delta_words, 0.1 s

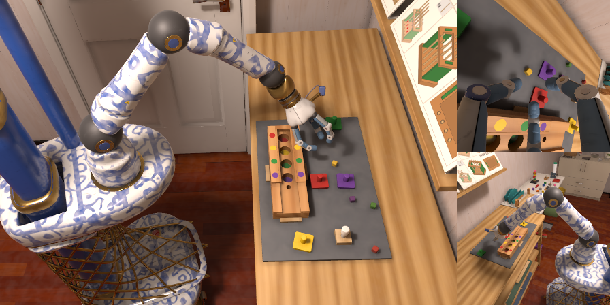R 214 994 794, 57 74 -35, -13 -34 -93, 40, tips 0 -28 146, 24 14 147, -24 14 147. Base. Camera 1093, -5 79 61, 100 6 0

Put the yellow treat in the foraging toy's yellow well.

R right 2 down 4 near 2 close 1t500503500i498499500m502499500 B500500500
